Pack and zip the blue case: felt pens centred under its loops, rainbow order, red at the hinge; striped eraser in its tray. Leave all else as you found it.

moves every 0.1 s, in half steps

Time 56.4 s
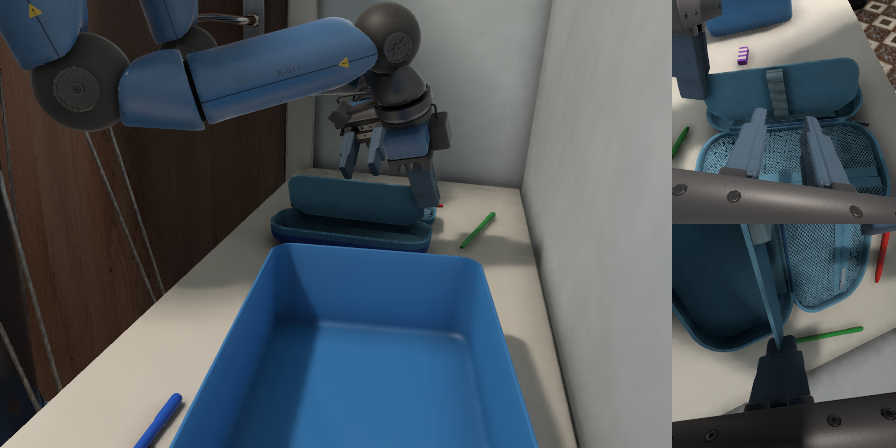C521 R532560440533590529520463591002e436521404 L509557461486556418413532537034e437523505

L498508538532530445500
L498506536534534448500
L498506534536536452500
L498506534539538456500
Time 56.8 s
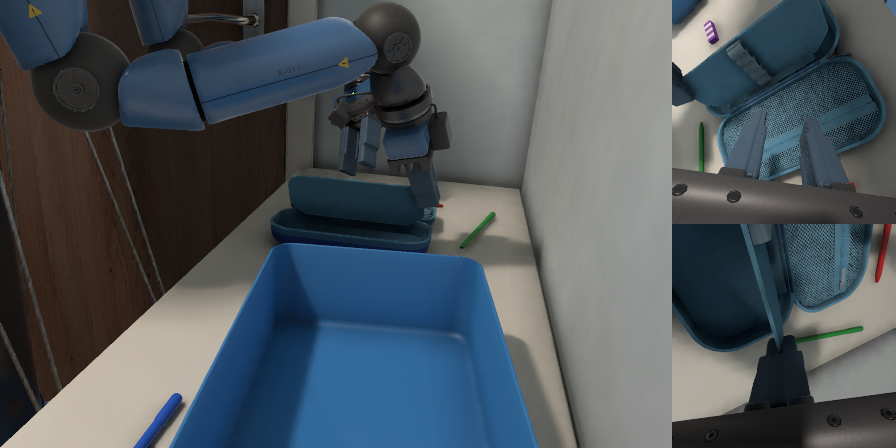C521 R532560440533590529520463591002e436521404 L508558469494576436438548562034e432524504

L498506536541540460500
L500504538542542465500
L497504540542544469500
L497504544544548471500
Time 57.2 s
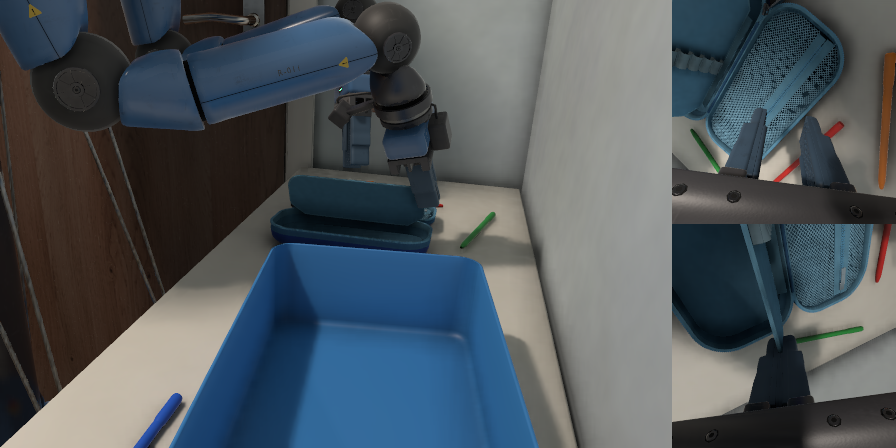C521 R532560440533590529520463591002e436521404 L508560478505594467481533592034e428525503

L499504546543546477500
L499508546540544482500
L498516538532536487500
L501526524521522494500
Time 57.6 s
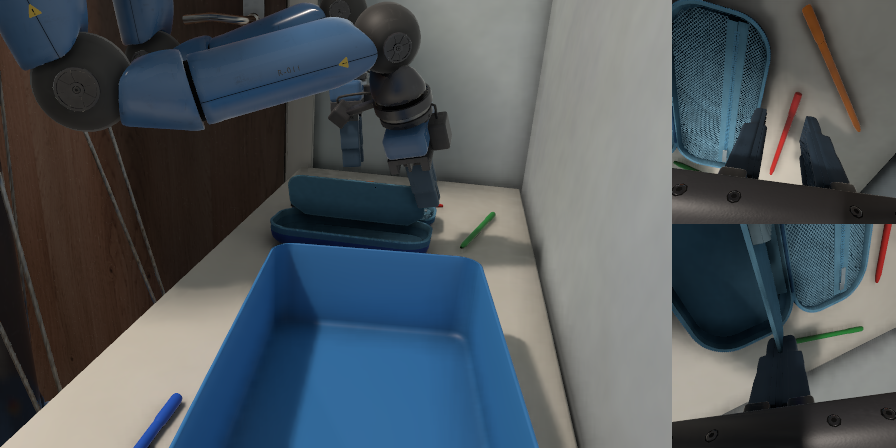C521 R532560440533590529520463591002e436521404 L508562488513599493516505599034e424526503

L503524512510512497500
L502512504
hold
hold
L498498500
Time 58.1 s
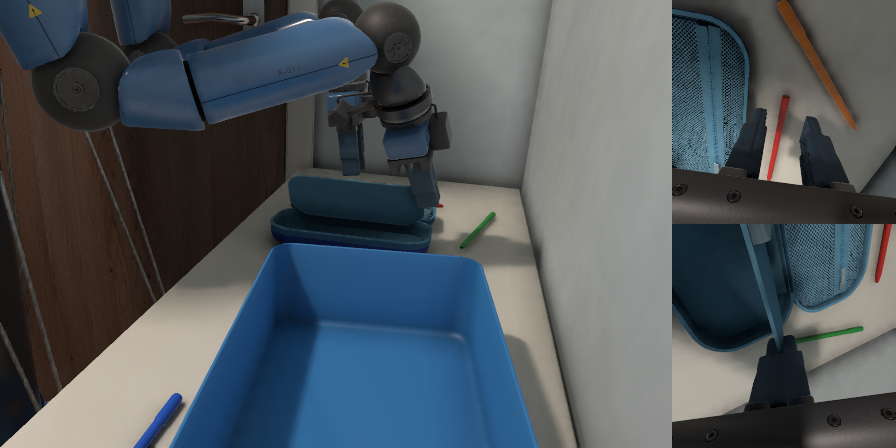C521 R532560440533590529520463591002e436521404 L508565490514599497522500598034e423526503

hold
L502508498502500500489
L504524498
L506536499500498500500
